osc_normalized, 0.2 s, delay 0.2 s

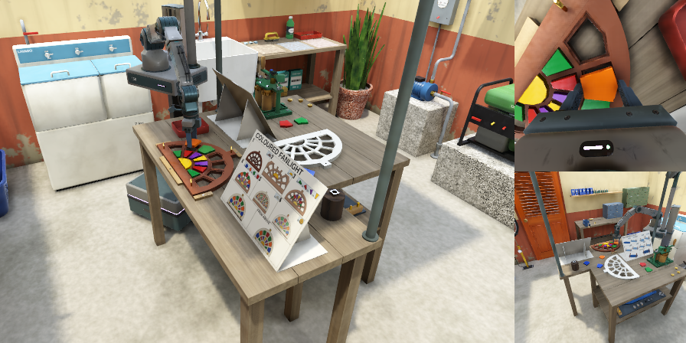R 427 527 51, 1 0 -100, -93 -36 -1, 66. Base. Camera 1652 1543 870, -74 -41 -53, -49 87 3

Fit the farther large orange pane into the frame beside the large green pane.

[0.005, -0.005, -0.034, -0.002, 0.007, 0.000, 0.00, 0.000, 0.000, 0.000]
